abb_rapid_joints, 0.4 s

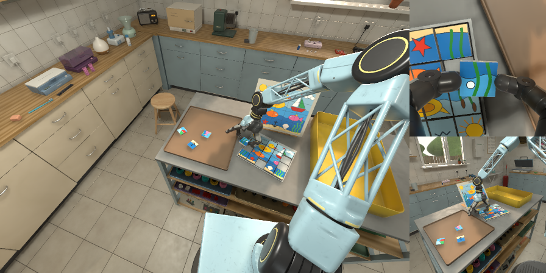R joints 28 48 39 108 -27 47 -25, 641 59 55, -19 14 -97, 64 77 -2, 41, tips 0 -33 158, 30 116 164, 0 32 161, -30 116 164. Torso joints 578. Base. Camera 15 213 844, 62 8 -78, 14 -99 0
MoveAbsJ [27.6,47.5,39.1,107.9,-26.7,46.6,-25.0], vmax, fine, tool0;
g_MoveTo 41.0;
Set_thumb [0.0,-32.7,158.2];
Set_index [30.3,116.4,163.7];
Set_middle [0.0,31.6,160.8];
Set_ring [-30.3,116.2,163.6];
Set_torso [578.0];
Set_base [0.0,0.0,0.0];

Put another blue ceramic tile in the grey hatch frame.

MoveAbsJ [29.3,49.3,39.6,109.1,-32.4,48.1,-32.7], vmax, fine, tool0;
g_MoveTo 26.2;
Set_thumb [0.0,-30.4,157.4];
Set_index [30.3,116.3,163.7];
Set_middle [0.0,28.1,159.7];
Set_ring [-30.3,115.9,163.8];
